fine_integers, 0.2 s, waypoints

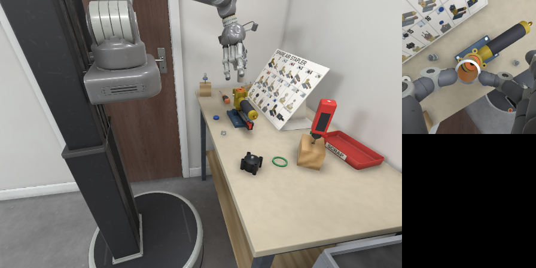R 533 130 1059, 26 -22 -94, -68 -73 -2, 30, tips 0 -29 160, 30 95 176, 0 24 160, -30 95 176. Base. Camera 121 -681 1295, 22 81 -54, 96 -27 -1
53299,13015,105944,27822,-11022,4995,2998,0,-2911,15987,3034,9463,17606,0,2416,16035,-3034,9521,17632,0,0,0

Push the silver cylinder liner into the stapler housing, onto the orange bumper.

52959,11999,103165,27550,-11062,4818,1560,0,-149,14089,3034,9426,17623,0,-1547,13141,-3034,9600,17543,-78,0,1
